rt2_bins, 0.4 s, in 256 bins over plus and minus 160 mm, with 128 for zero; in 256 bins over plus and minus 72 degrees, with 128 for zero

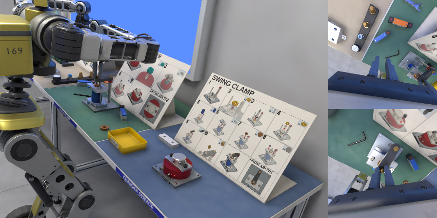R 292 93 150, 0 0 -100, 72 -69 0, 12. L 310 320 198, 0 0 -100, 34 -94 -1, 19. Base. Camera -252 -1067 567, 58 71 -40, 80 -58 12

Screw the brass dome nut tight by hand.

0 128 127 137 128 128 128 192 128 128 128 128 128 128 212 128 128 128
